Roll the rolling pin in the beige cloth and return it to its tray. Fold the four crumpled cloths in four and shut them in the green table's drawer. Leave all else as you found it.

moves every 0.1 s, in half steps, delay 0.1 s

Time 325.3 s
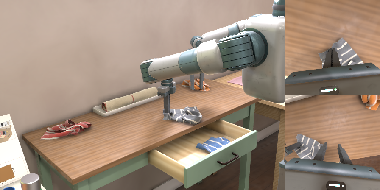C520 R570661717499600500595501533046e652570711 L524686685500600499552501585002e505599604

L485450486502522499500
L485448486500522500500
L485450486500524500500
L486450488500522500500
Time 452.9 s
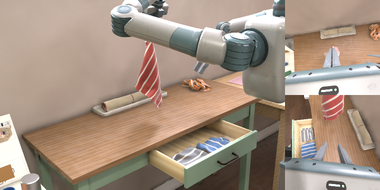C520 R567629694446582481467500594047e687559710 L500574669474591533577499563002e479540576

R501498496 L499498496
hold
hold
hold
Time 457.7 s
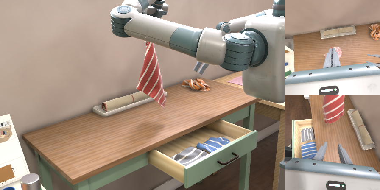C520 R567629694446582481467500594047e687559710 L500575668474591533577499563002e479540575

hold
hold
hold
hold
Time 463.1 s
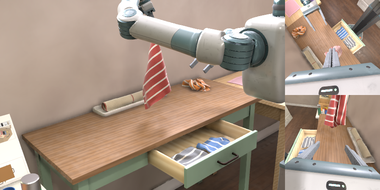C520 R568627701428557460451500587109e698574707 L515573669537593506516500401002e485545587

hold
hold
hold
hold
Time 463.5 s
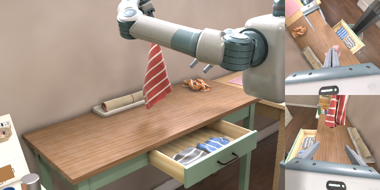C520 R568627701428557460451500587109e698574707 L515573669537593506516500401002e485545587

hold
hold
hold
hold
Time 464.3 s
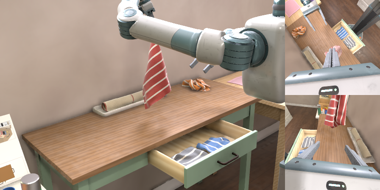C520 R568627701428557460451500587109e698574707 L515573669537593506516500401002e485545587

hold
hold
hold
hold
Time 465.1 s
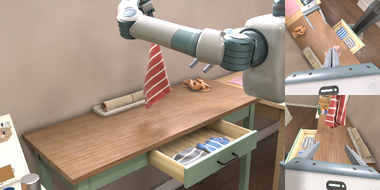C520 R568627701428557460451500587109e698574707 L515573669537593506516500401002e485545587

hold
hold
hold
hold
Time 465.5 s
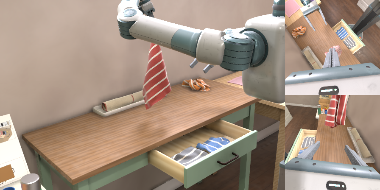C520 R568627701428557460451500587109e698574707 L515573669537593506516500401002e485545587

hold
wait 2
R493500492499498503497 L499500496500508500500
R486502488497498503492 L496500495500518500500e512488511
R475506481494496508500 L494500496500530500500e520476521
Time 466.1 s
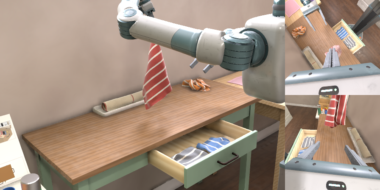C520 R568627701428557460451500587106e698575707 L515573669537593506515500401002e485545587

R465510478493494511494 L492498496501540502500e526464523
R462512475494492513500 L492498496501546502500e532466534
R460512473492492513494 L492498496501548504500e536462532
R461512471492494513500 L492498494501550502500e539466536
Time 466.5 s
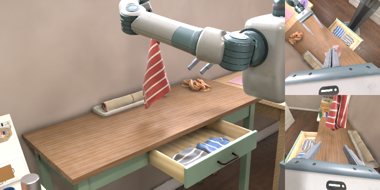C520 R563629698427552456449501586095e694579707 L514574669538593498496500400002e488540590

R461512471492494513494 L492498494501550504500e541466535
R463512470492494515500 L493498492501550502500e542470537
R463512470492492515495 L496498493501550502500e543468536
R463512472492492513500 L495498491501550502500e541474535
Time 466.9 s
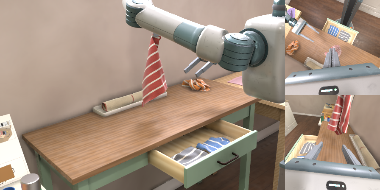C520 R557631694425544451445501584083e689585707 L513574669535593488469500405002e493535594

R465512471492492513496 L495498491501550502500e543474534
R465512471492494513500 L497498490501548502500e540476531
R467512471492494513496e464564487 L497498490501548502500e541476529
R469512470491494511500e463566485 L497498490501550502500e540480527
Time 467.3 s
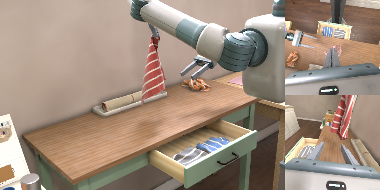C520 R551633689425536445441500581074e684593707 L512574668530593480444500417002e499530599

R471512469491492511496e462570481 L497498490503550501500e538480525
R472512471491492511500 L496498489503550501500e530486522
R472512471492492513496e460564480 L496498489503550501500e528486520
R472512471491494511500e460568475 L496498487501550502500e527488518
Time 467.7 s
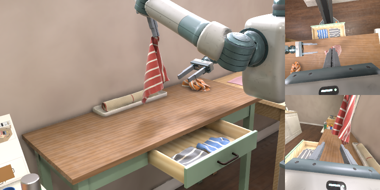C520 R546636685425528440438501578066e679603704 L512574668522594473423500436002e504526601

R474512471491494511500e461570471 L498498488500548500500e526488517
R477510476493496511500 L501498489500542500500e521492514
R483508480494496508500 L499498490500534500500e516496511
R489504487 L499498492
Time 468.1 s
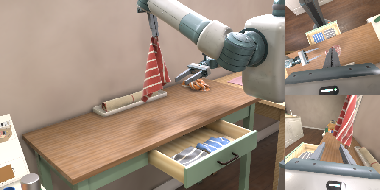C520 R542638681426521436435500576062e674613700 L511574666514594468409500458002e507523603

R495500491499498503497
R498500494498500501497
hold
R499498496500500500500
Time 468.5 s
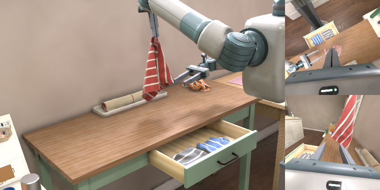C520 R541639680426518435434500575059e672615699 L511574666511594467406500467002e508522603

hold
L501498496502502499500
hold
R501498497
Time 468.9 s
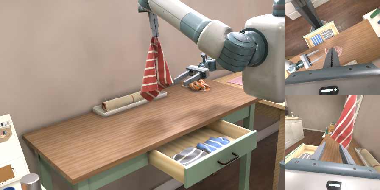C520 R541639680426518435434500575059e672615699 L511574666511594467406500467002e508522603

L500498494500500500500
hold
hold
hold
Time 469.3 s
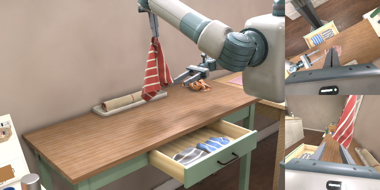C520 R541639680426518435434500575059e672615699 L511574666511594468406500467002e508522603

hold
hold
L500500494
hold
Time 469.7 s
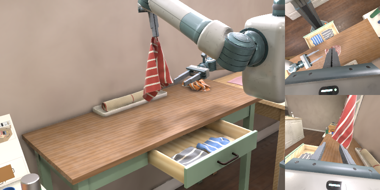C520 R541639680426518435434500575059e672615699 L511574666511594467406500467002e508522603

hold
hold
hold
hold
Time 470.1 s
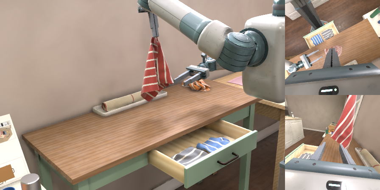C520 R541639680426518435434500575059e672615699 L511574666511594467406500467002e507522603

hold
hold
hold
hold
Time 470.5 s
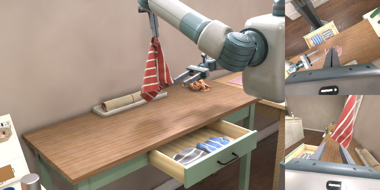C520 R541639680426518435434500575059e672615699 L511574666511594467406500467002e507522603

hold
hold
hold
hold
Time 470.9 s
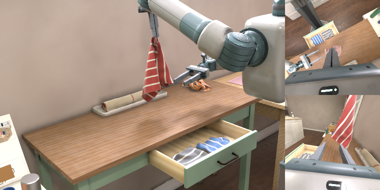C520 R541639680426518435434500575059e672615699 L511574666511594467406500467002e507522603

hold
hold
hold
hold
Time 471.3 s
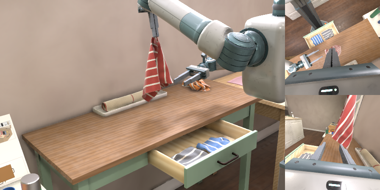C520 R541639680426518435434500575059e672615699 L511574666511594467406500467002e507522603

hold
hold
hold
hold
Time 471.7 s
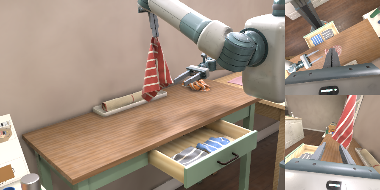C520 R541639680426518435434500575059e672615699 L511574666511594467406500467002e507522603

hold
hold
hold
hold
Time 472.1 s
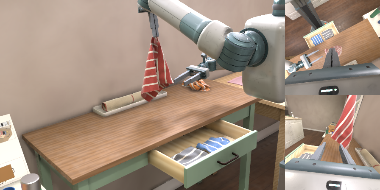C520 R541639680426518435434500575059e672615699 L511574666511594467406500467002e507522603

hold
R496496489500506500500
R492492482501514502500
R486488469499524503500
R482482459499532504500
R481480454497538505500
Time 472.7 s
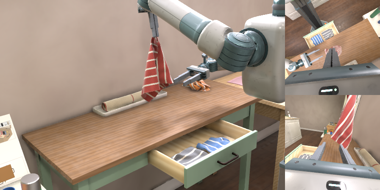C520 R540638678422517440439500579059e675616698 L511574666511594467406500467002e507522603

R482478451497540505497
R480478452497540505500
R481478454497540505500
R480476452498540507500
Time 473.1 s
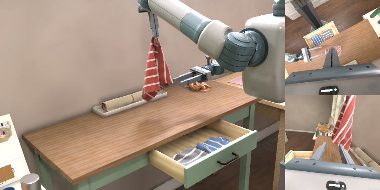C520 R537635671411515457457500590056e681616697 L511574666511594467406500467002e507522603

R483476455498538507500e469430540
R487478460498534507500e457434537
R492484469499526503500e458452526
R496492480500518500500e471476514
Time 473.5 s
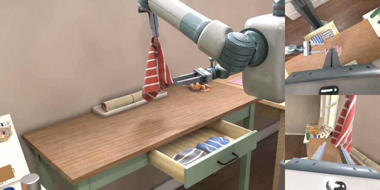C520 R534632664403511477477500597056e678606702 L511574666511594467406500467002e507522603

Re483490506
L501498496
hold
hold
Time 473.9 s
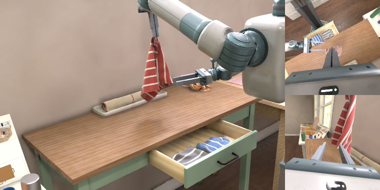C520 R533631662402511485485500599056e675603704 L511574666511594467406500467002e507522603

hold
hold
hold
hold
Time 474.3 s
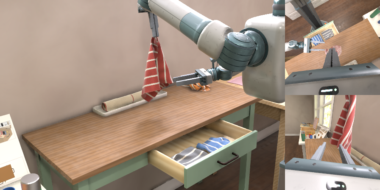C520 R533631662402511485485500599056e675603704 L511574666511594467406500467002e507522603

hold
hold
hold
hold
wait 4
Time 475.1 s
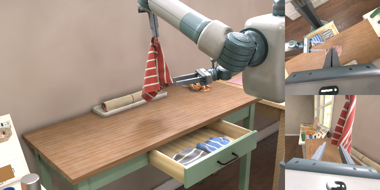C520 R533631662402511485484500599056e675603704 L511574666511594467406500467002e507522603

hold
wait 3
L499498496500494500500
L499498496500484500500
L499498498500472500500
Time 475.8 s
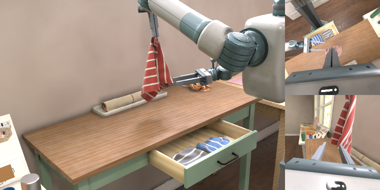C520 R533631662402511485485500599056e675603704 L511574666512594468406500466002e507522603

L499498498500464500500
L497498499502458499500
L497498499502454499500
L497498499502454499500e488502489
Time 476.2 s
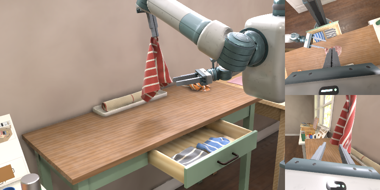C520 R533631662402511485485500599056e675603704 L511574666518594470415500448002e506523602

L500498500500452500500
L497498499500452500500
L498498501500452500500
L498498501500454500500
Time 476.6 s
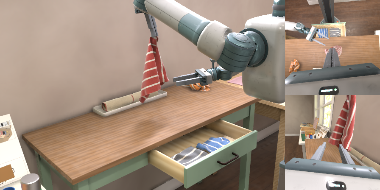C520 R533631662402511485484500599056e675603704 L510574667525594476431500427002e503523599

L496498501500454500500
L496498501500454500500e485496480
L496498501502454499500
L496498501502454499500
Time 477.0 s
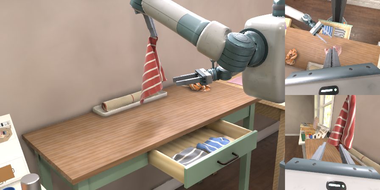C520 R533631662402511485484500599056e675603704 L510574668530594483452499412002e500523595

L496498501500452500500
L496498501500452500500
L494498502500452500500
L497498503502454499500e484492476
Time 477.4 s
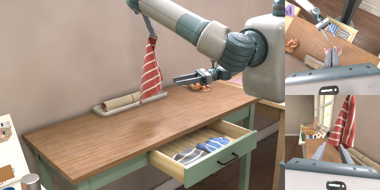C520 R533631662402511485484500599056e675603704 L509574669533594492477500403002e496521590

L494498502502456499500
L496498501500462500500
L496498499500468500500
L500498500500480500500
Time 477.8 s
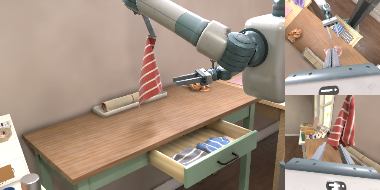C520 R533631662402511485484500599056e675603704 L508574669534594500500500400002e493519585

hold
L501498497
hold
hold
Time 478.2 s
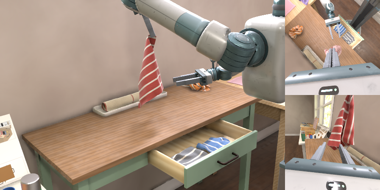C520 R533631662402511485485500599056e675603704 L508574670534594502507500400002e492519583

hold
hold
hold
hold
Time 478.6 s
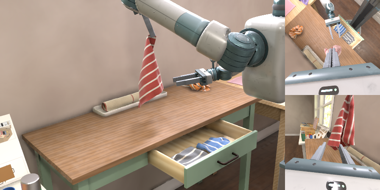C520 R533631662402511485484500599056e675603704 L508574670534594502507500400002e492519583

hold
hold
hold
hold
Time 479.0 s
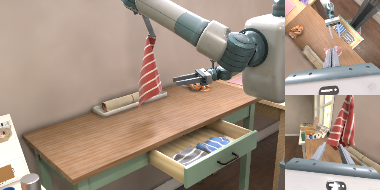C520 R533631662402511485484500599056e675603704 L508574670534594502507500400002e492519583

hold
hold
hold
hold
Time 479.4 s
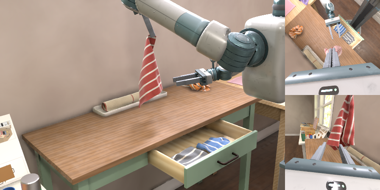C520 R533631662402511485484500599056e675603704 L508574670534594502507500400002e492519583

hold
hold
hold
hold
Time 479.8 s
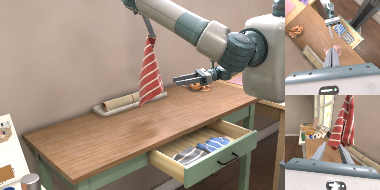C520 R533631662402511485485500599056e675603704 L508574670534594502507500400002e492519583

hold
hold
hold
hold
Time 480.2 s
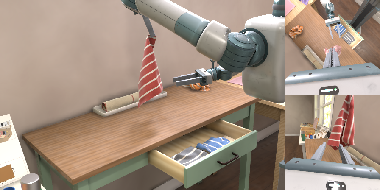C520 R533631662402511485484500599056e675603704 L508574670534594502507500400002e492519583

hold
hold
hold
hold
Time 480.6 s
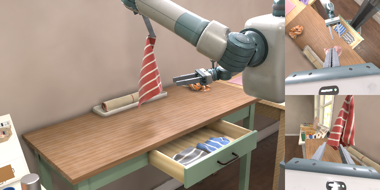C520 R533631662402511485484500599056e675603704 L508574670534594502507500400002e492519583

hold
hold
hold
hold
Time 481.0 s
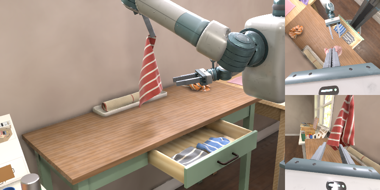C520 R533631662402511485484500599056e675603704 L508574670534594502507500400002e492519583

hold
hold
hold
hold
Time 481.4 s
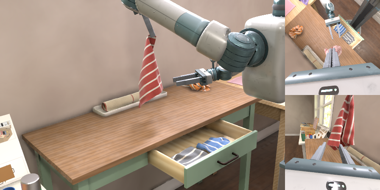C520 R533631662402511485484500599056e675603704 L508574670534594502507500400002e492519583

hold
hold
hold
hold
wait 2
